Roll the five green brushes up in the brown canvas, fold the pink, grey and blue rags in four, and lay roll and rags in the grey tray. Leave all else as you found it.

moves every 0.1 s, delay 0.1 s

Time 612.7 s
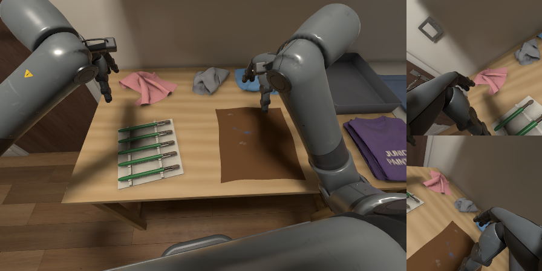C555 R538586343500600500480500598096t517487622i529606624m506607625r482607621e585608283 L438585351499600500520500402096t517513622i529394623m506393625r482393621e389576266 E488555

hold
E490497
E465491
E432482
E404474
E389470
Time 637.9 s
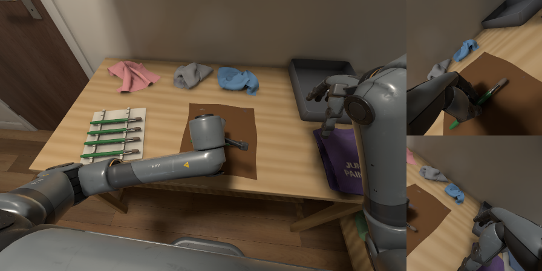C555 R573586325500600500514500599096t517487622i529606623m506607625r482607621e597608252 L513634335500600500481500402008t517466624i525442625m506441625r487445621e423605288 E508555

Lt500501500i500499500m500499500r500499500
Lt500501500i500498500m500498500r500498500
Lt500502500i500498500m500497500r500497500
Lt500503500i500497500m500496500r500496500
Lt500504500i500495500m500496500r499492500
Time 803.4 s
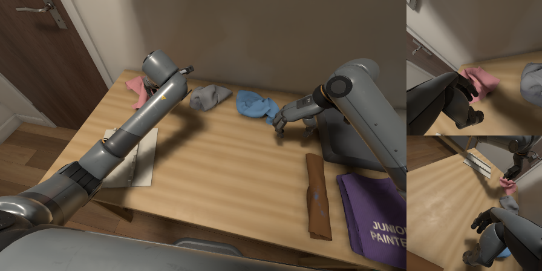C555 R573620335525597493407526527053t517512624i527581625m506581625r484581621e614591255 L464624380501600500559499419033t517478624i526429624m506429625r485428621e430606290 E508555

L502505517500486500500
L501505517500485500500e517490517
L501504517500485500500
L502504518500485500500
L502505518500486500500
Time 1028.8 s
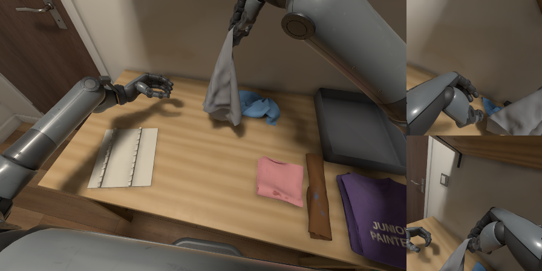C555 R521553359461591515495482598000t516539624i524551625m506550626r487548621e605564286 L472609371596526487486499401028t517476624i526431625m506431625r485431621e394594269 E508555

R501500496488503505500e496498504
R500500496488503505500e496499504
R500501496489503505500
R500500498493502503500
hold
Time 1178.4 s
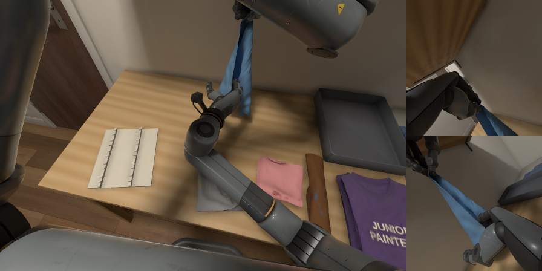C555 R516597366478517596598500522048t517515624i526579624m506579625r485579621e561619257 L528549370467584544550555433000t517463624i524450625m506452624r487452621e474498299 E508555

hold
hold
hold
hold
hold
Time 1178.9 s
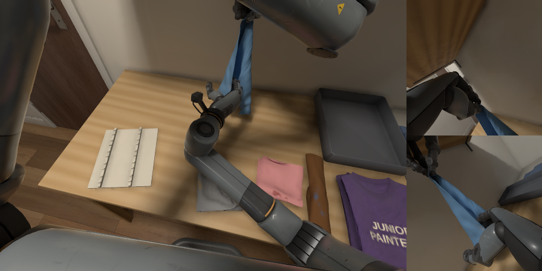C555 R516597366478517596598501522048t517515624i526579624m506579625r485579621e561619257 L528549370467584544550555433000t517463624i524450625m506452624r487452621e474498299 E508555

hold
R500504500
R500507499499500499500
R500508499
R501509499499500500500
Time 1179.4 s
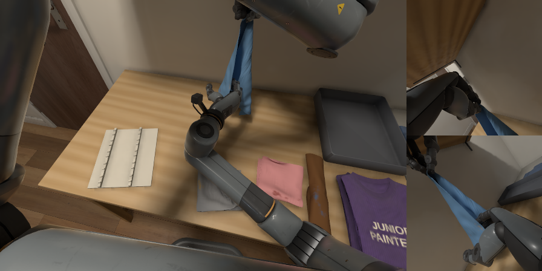C555 R516599365478518596598500522048t517515624i526579624m506579625r485579621e562619256 L528549370467584544550555433000t517463624i524450625m506452624r487452621e474498299 E508555

R501509499
R500509499
R500508499499500500500
R500508499
R500508499
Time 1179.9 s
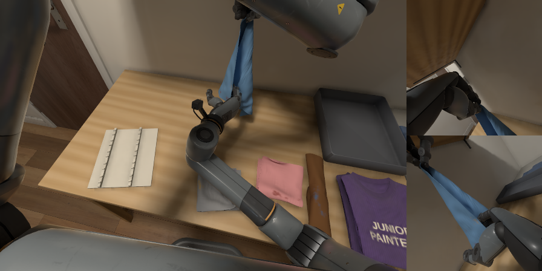C555 R517604365478519596598501522048t517515624i526579624m506579625r485579621e562620254 L528549370467584544550555433000t517463624i524450625m506452624r487452621e474498299 E508555

R501509499499500499500
R501509499
R500508499
R500505500
hold
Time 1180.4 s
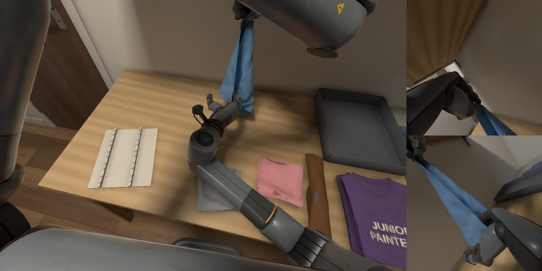C555 R517609365478520595598500522048t517515624i526579624m506579625r485579621e562620253 L528549370467584544550555433000t517463624i524450625m506452624r487452621e474498299 E508555

R500500500
hold
hold
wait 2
R501500500t500504500i500499500m500498500r500498500
R502500500t500507500i500495500m500495500r500495500
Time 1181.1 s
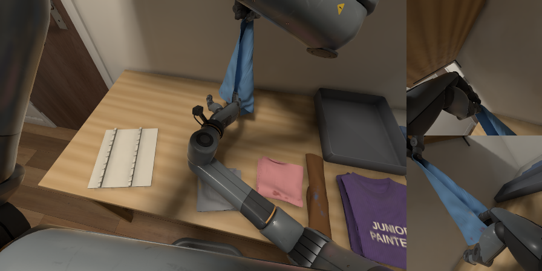C555 R517609365478520595598500522047t517515624i526579624m506579625r485579621e563620253 L528549370467584544550555433000t517463624i524450625m506452624r487452621e474498299 E508555

R503500500m500495500r500495500
R502500500t500505500i500496500m500495500r500494500
R502500500t500504500i500496500m500495500r501494500
R502500500t500504500i500496500m500495500r501494500
R503500500t500504500i500496500m500495500r501494500
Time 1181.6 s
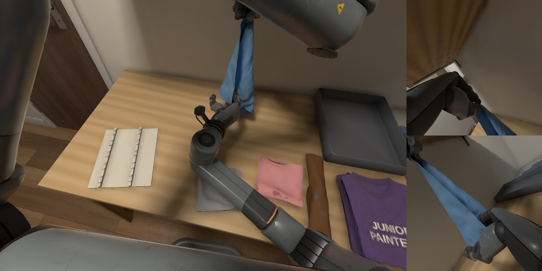C555 R518609365478520595598500522031t517524624i526572624m506571625r485570621e563620253 L528549370467584544550555433000t517463624i524450625m506452624r487452621e474498299 E508555

R503500500t500504500i500496500m500495500r501494500e504499502
R502500500t500504500i500496500m500495500r501494500
R502500500t500504500i500496500m500495500r501494500
R502501500t500505500i500496500m500495500r501494500
R502501500t500505500i500496500m500495500r501494499
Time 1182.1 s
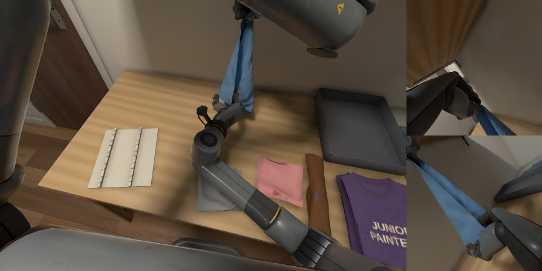C555 R520609365478520595598500522018t517530624i525566624m506563625r486561621e565620253 L528549370467584544550555433000t517463624i524450625m506452624r487452621e474498299 E508555

R503500500t500505500i500496500m500495500r501494499
R503500500t500505500i500496500m500495500r501494500
R502500500t500505500i500496500m500495500
R502500500t500505500i500496500m500495500r500495500
R502500500t500505500i500496500m500495500r501494500
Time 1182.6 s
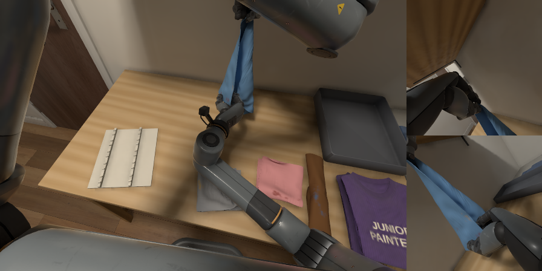C555 R521609365478520595598500522004t517537624i525560624m506555625r487553621e566620253 L528549370467584544550555433000t517463624i524450625m506452624r487452621e474498299 E508555

R502500501t500506500i500496500m500494500
R502500501t500506499i500496500m500494499
R502501500t500507499i500495500m500494499
Rt500505499i500495500m500495499
Rt500503499i499494500m500498499
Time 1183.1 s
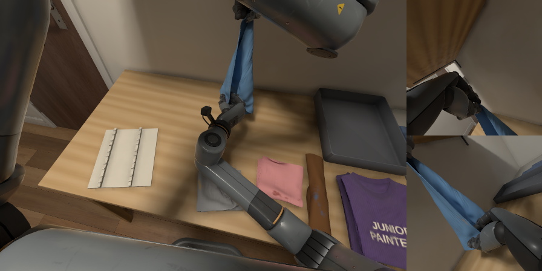C555 R522610365478520595598500522000t516539625i524556625m506551626r487548621e566620252 L528549370467584544550555433000t517463624i524450625m506452624r487452621e474498299 E508555

R500499500i499493499
Rt500506498m500496498
Rt501512497i500495498m500495498
Rt502518494i499493496m500493497
Rt502521493i499491496
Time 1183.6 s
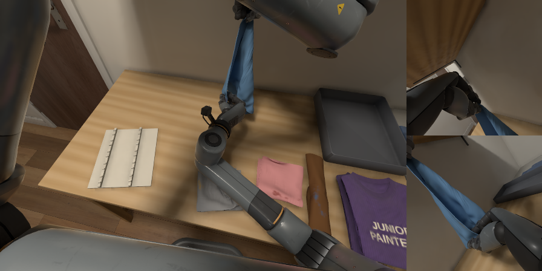C555 R522610365478520595598500522000t516539625i524553625m506551626r487548621e566620252 L528549370467584544550555433000t517463624i524450625m506452624r487452621e474498299 E508555

Rm500492496
hold
hold
hold
hold
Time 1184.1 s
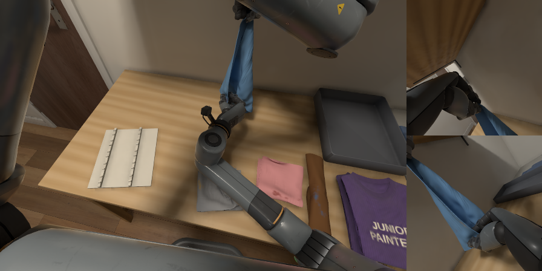C555 R522610365478520595598500522000t516540625i524553625m506551626r487548621e566620252 L528549370467584544550555433000t517463624i524450625m506452624r487452621e474498299 E508555

hold
hold
hold
hold
hold
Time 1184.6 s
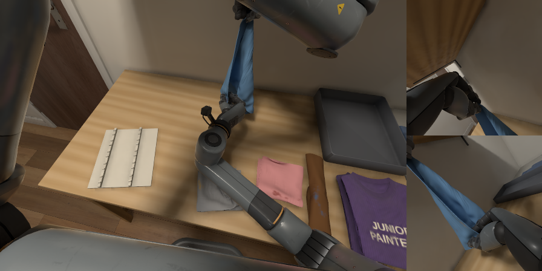C555 R522610365478520595598500522000t516540625i524553625m506551626r487548621e566620252 L528549370467584544550555433000t517463624i524450625m506452624r487452621e474498299 E508555

hold
hold
hold
hold
hold
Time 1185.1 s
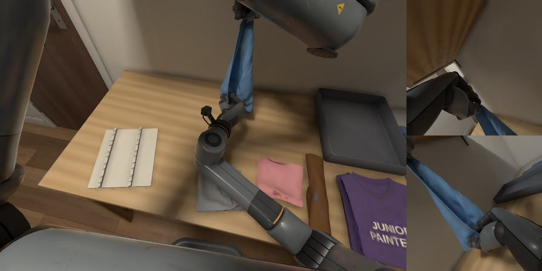C555 R522610365478520595598500522000t516540625i524553625m506551626r487548621e566620252 L528549370467584544550555433000t517463624i524450625m506452624r487452621e474498299 E508555

hold
hold
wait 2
R503499499497497496500 L495500500499500499500
R506497497495494493500 L491500500498501498500
R507496497494494491500 L489500500498502497500
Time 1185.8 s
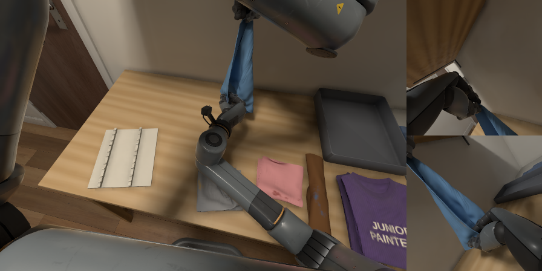C555 R523609365476524594597497525000t516540625i524553625m506551626r487548621e569620251 L526549370468585543551553432000t517463624i524450625m506452624r487452621e472497300 E508555

R506496497494494491500 L489499500498501497500
R506496497494494491500 L489500500498501498500
R506496497494494491500 L489501501498501498500
R507495498494493492500e517496500 L488501501498501498500
R508494498495493492500 L487502501498501498500
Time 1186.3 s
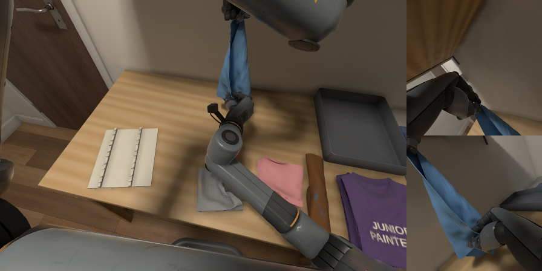C555 R526608363470539587591485538000t516540625i524553625m506551626r487548621e577619250 L520549370474588540551548429000t517463624i524450625m506452624r487452621e463495301 E508555

R508494497495494491500 L487502501498501497500
R508494497494494491500 L486502501498501497500
R508493497494494491500 L486502501498501498500
R509493497494494491500 L487503501498501498500e485496498
R509492498494494492500 L487504501498501498500e485497498
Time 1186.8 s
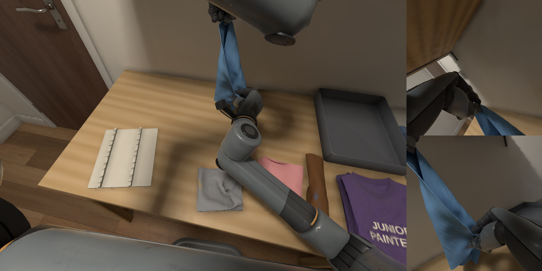C555 R530605361468554578582475551000t516540624i524554625m506551626r487548621e585616250 L513551371479590537552543426000t517463624i524450625m506452624r487452621e454494301 E508555

R509490498494494492500 L486505500498501497500e483499499
R509490498495494491500 L485507501498501497500
R509490498495494491500 L485507501498502498500
R509490498494494491500e517488507 L486507501498502498500
R510489498494494491500 L486506501498501498500
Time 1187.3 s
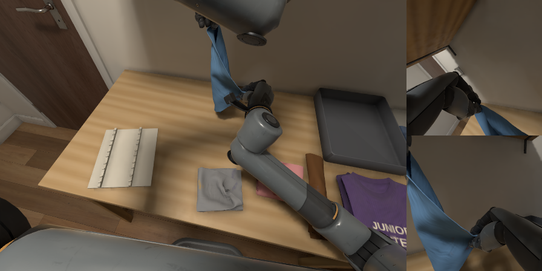C555 R535600359469567567570469564000t516541624i524553625m506551626r487548621e593611253 L506554371484592535551538423000t517463624i524450625m506452624r487452621e445494301 E508555

R509488498494494492500 L487508500498501497500
R507487498494493492500 L488510500498501497500
R506486498494493491500 L488510500498501498500
R506486499494494491500 L488510500498501498500
R507486499494494491500 L488510500498501498500
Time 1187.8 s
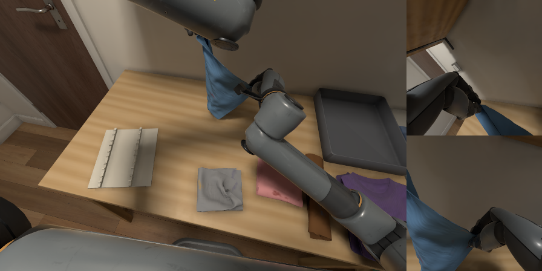C555 R540594358473579555556466576000t516541624i524553625m506551626r487548621e599604258 L499559371489594531551532421000t517463624i524450625m506452625r487452621e436496301 E508555

R507486499494494491500 L488510500498501498500
R504486499494494492500 L490511499497501497500e488502497
R502486500494494492500 L492511499498502497500
R501486500494494491500e507483516 L492510499498502498500
R501486500494494491500 L492510499498501498500
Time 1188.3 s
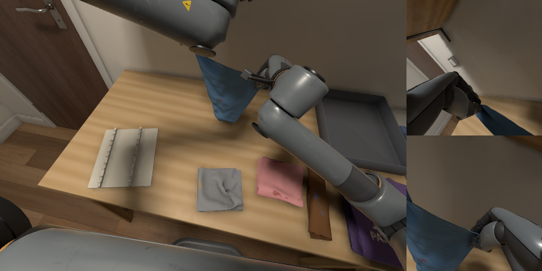C555 R542587357481588543540467585000t515541624i524554625m506551626r487548621e603596266 L494565371495596528551527418000t517463624i524450625m506452625r487452621e430497300 E508555

R501486500494493491500 L493510499498501497500
R501487500494493492500 L493510499498501497500
R500488500494494492500 L494509498498501498500
R499488500494494491500 L495509498498501498500
R498489500494494491500 L496508498498501497500
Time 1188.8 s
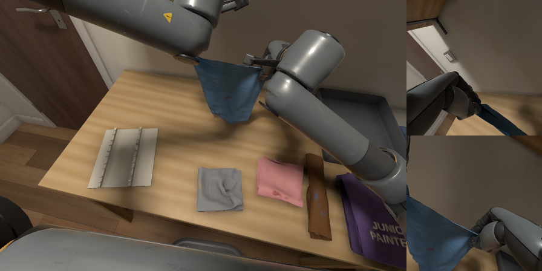C555 R543580357492595531524472593000t515541624i524554625m506552626r487548621e604588274 L490571370499597524550521416000t517462624i524450625m506452625r487452621e425500300 E508555

R498490500494494492500 L496508498498501497500
R497489500494493492500 L496508498498502498500
R497490500495494492500 L496507499498502498500
R499494500497497495500 L498504499
R500498500
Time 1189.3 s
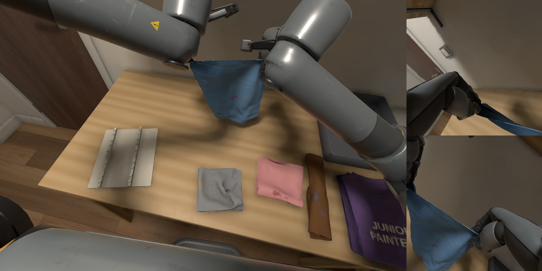C555 R542575356504598520509479597000t515541624i524554625m506552626r487548621e603581281 L488575369505598520549516414000t517462624i524450625m506452625r487452621e421502299 E508555

hold
hold
hold
hold
hold
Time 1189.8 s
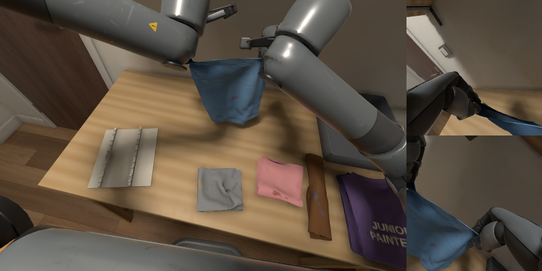C555 R542575356505598520509480598000t515541624i524554625m506552626r487548621e603581281 L488575368505598520549516414000t517462624i524449625m506452625r487452621e421502299 E508555

hold
hold
hold
hold
hold
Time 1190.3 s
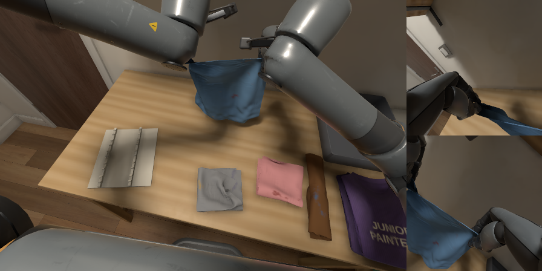C555 R542575356505598520509480598000t515541624i524554625m506552626r487548621e603581281 L488575368505598520549516414000t517462624i524449625m506452625r487452621e421502299 E508555

hold
hold
hold
hold
hold
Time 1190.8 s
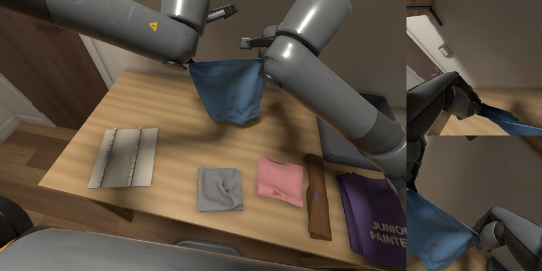C555 R542575356505598520509480598000t515541624i524554625m506552626r487548621e603581281 L488575368505598520549516414000t517462624i524449625m506452625r487452621e421502299 E508555

hold
hold
hold
hold
hold
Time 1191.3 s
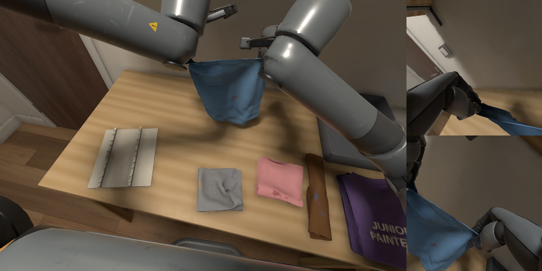C555 R542575356505598520509480598000t515541624i524554625m506552626r487548621e603581281 L488575368505598520549516414000t517462624i524449625m506452625r487452621e421502299 E508555

hold
hold
hold
hold
hold
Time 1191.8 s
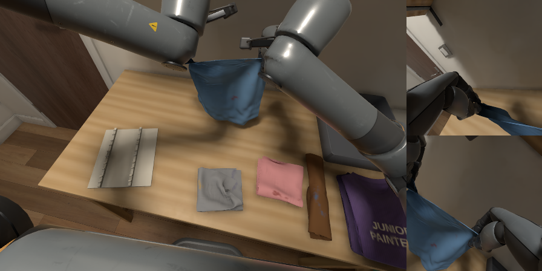C555 R542575356505598520509480598000t515541624i524554625m506552626r487548621e603581281 L488575368505598520549516414000t517462624i524449625m506452625r487452621e421502299 E508555

hold
hold
hold
hold
hold
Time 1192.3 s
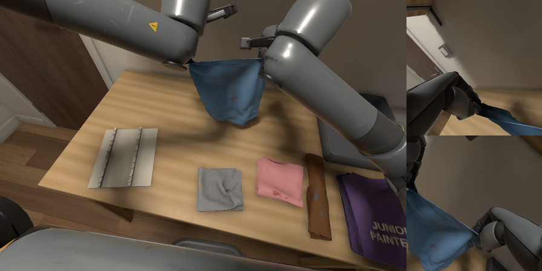C555 R542575356505598520509480598000t515541624i524554625m506552626r487548621e603581281 L488575368505598520549516414000t517462624i524449625m506452625r487452621e421502299 E508555

hold
hold
hold
hold
R499504502 L499504502500496499500
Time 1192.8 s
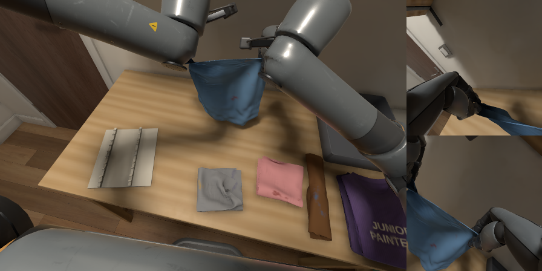C555 R542575356505598520509480598000t515541624i524554625m506552626r487548621e603581281 L488575368505598520549516414000t517462624i524449625m506452625r487452621e421502299 E508555

R498509503 L498509504500492498500
R498511504 L498511505499490498500
R498511505 L498511505499490498500e512501507
R498511504500499500500 L498510504500490498500
R498510502 L498510502500491498500
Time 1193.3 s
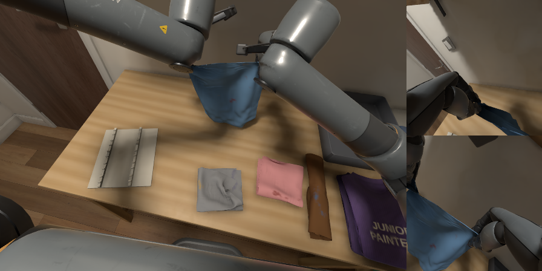C555 R541579358505598520509480598000t515541624i524554625m506552626r487548621e602583280 L487580371505598520562513423000t517462624i524449625m506452625r487452621e426503303 E508555

R498509497499500500500 L499509497498494499500
R499508492497500501500 L499508491496497501500
R499507488495500501500 L499508488495499501500
R499507487495500501500 L500507488496499501500
R499508488496500501500 L499507488496499501500
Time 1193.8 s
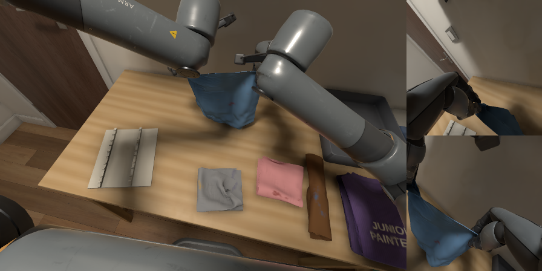C555 R540584355503599515509485598000t515541624i524554625m506552626r487548621e602585278 L486585367503599515568509427000t517462624i524449625m506452625r487452621e427504304 E508555

R499507489496500501500 L499508488495499501500
R500507489495500501500 L499508489495499501500
R499508488495500501500 L499507489495499501500
R499508488495500501500 L499508488495499501500e503498500
R499507488495500501500 L499508488496499501500
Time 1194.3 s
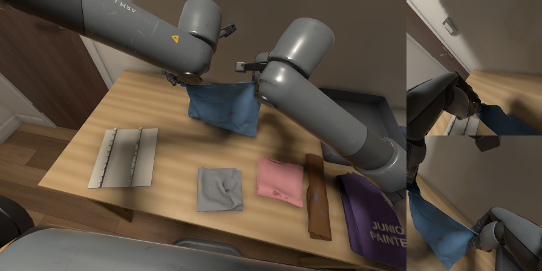C555 R540589348501600506509493599000t515541624i524554625m506552626r487548621e603588276 L486589360501600506569504428000t517462624i524449625m506452625r487452621e428504305 E508555

R499507488496500501500e503501496 L499507488496499501500
R499507489496500501500 L499507489496499501500
R500505494 L500504493497499500500
R500501498499500500500
hold
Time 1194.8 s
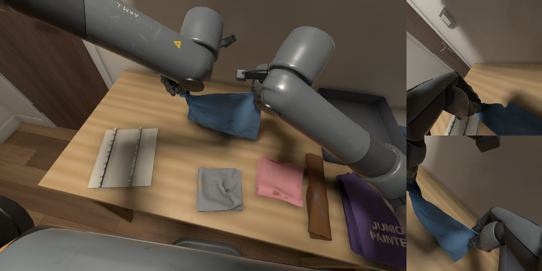C555 R539592343500600500509500600000t515541624i524554625m506552626r487548621e604589274 L486593355500600500571500429000t517462624i524449625m506452625r487452621e428505305 E508555

hold
hold
hold
hold
hold
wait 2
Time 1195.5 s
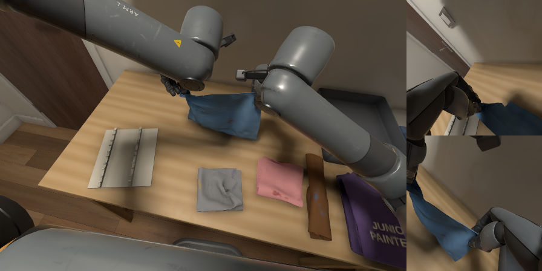C555 R539592343500600500509500600000t515541624i524554625m506552626r487548621e604589274 L486593355500600500571500429000t517462624i524449625m506452625r487452621e428505305 E508555

L500500500
hold
R499504495499500500500 L499504495499501501500
R497508490498500501500 L497508489498502501500
R497510487498500501500 L496510487498503500500
R497510487498500500500 L497510487498503500500
